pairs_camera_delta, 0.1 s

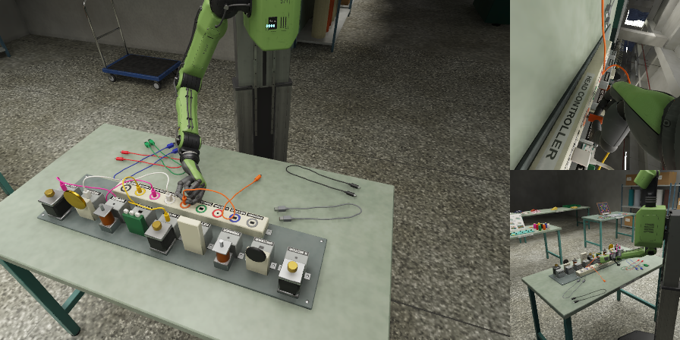R -231 105 1001, -47 82 -32, 85 33 -42, 1, tips 15 35 106, 18 57 108, 6 45 63, -10 43 56. Base. Camera 796, -1 -75 -66

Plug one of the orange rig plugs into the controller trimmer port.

position x=-4 y=+9 z=+10 rotation rx=+0.7 ry=+0.3 rz=+0.3 grip=-1 thumb thumb_x=+6 thumb_y=+22 thumb_z=-13 index index_x=+4 index_y=-21 index_z=-15 middle middle_x=+0 middle_y=+0 middle_z=+0 ring ring_x=+0 ring_y=-1 ring_z=+0 | base forward=+0 left=+0 turn_left=+0.0
